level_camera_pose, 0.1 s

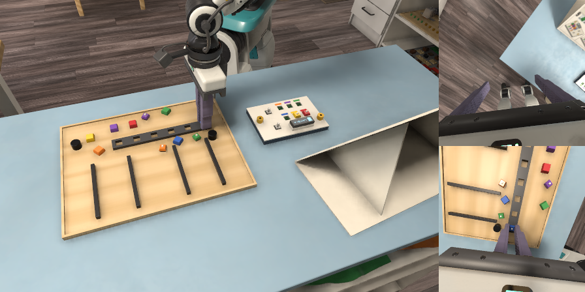R -20 524 529, 0 100 0, -36 0 93, 15. L 520 319 902, 0 100 0, -41 0 -91, 128. Base. Camera 552, 2 76 65, 100 -3 0
R495631382500600500464500593015 L630580476500600500459500409128 B500500500

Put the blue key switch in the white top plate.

R495629382500600500464500593007
